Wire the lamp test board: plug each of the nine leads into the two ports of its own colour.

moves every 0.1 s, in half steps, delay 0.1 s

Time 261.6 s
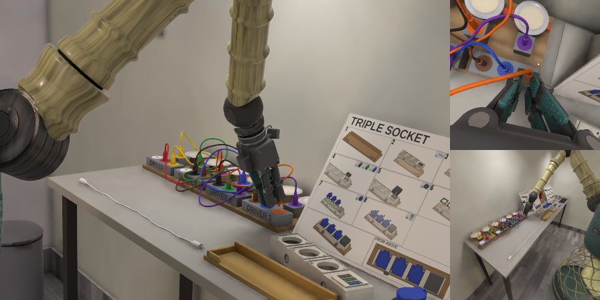C514 R531631657533591523557500418011e506483571

hold
hold
hold
R500502500
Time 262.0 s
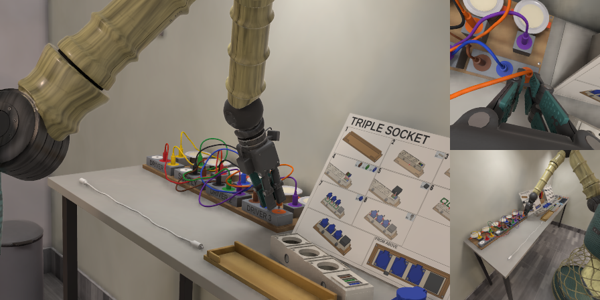C514 R531632657533592523557500418011e506483571

R498506500
R498510500
R500514500
R500516500
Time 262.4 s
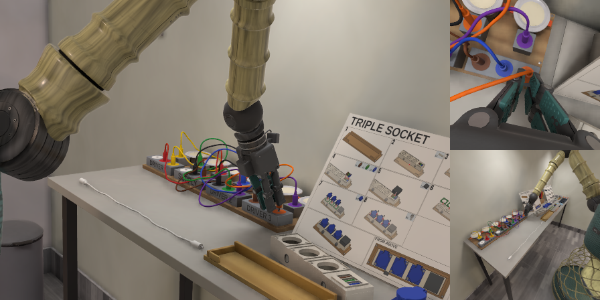C514 R531633657533592523557500418011e506484572

R498518500
R498524498
R500528500
R500528500
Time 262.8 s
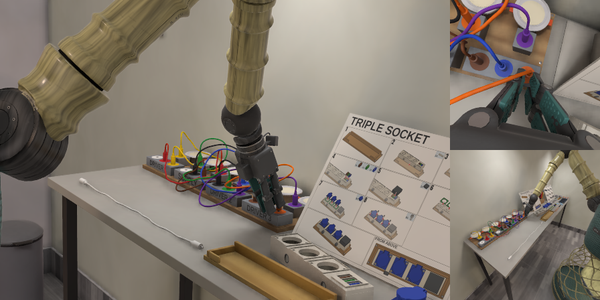C514 R531635657535591524557500418011e507485573

hold
hold
R500506498
R500498498
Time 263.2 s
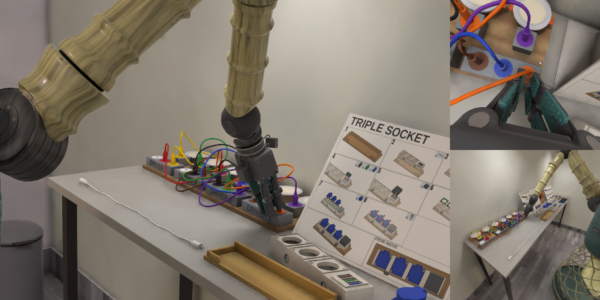C514 R531636657535591524557500418011e508486574

R498496498
R498496500
hold
hold
